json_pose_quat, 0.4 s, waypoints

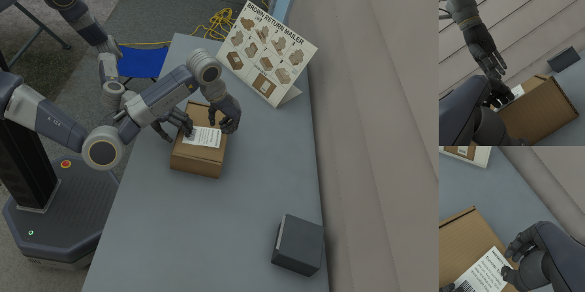R 610 -18 963, -20 -3 -98, 93 30 -20, 13, tips 15 33 124, 21 61 126, 4 62 125, -13 61 122, -28 64 109. L 497 -24 877, 70 -18 -69, -68 11 -72, 65, tips 15 -7 124, 21 -86 125, 4 -87 125, -12 -87 122, -27 -90 109. Base. Camera 584 -675 1663, 5 63 -77, 98 11 15
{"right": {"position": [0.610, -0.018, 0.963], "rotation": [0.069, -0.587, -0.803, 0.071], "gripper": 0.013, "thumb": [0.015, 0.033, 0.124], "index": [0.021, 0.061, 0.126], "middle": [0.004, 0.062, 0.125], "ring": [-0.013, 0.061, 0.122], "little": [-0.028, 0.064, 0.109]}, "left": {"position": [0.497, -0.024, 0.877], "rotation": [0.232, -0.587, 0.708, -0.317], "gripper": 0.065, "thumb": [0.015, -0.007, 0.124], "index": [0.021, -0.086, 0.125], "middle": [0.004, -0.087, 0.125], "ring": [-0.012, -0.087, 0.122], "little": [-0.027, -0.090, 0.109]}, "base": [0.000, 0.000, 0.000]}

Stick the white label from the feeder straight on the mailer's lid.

{"right": {"position": [0.599, -0.020, 0.960], "rotation": [0.049, -0.465, -0.884, 0.030], "gripper": 0.000, "thumb": [0.015, 0.037, 0.123], "index": [0.021, 0.057, 0.124], "middle": [0.004, 0.060, 0.125], "little": [-0.028, 0.063, 0.109]}, "left": {"position": [0.497, -0.024, 0.871], "rotation": [0.225, -0.591, 0.709, -0.312], "gripper": 0.050, "index": [0.021, -0.086, 0.126], "middle": [0.004, -0.073, 0.124], "ring": [-0.013, -0.087, 0.122]}}
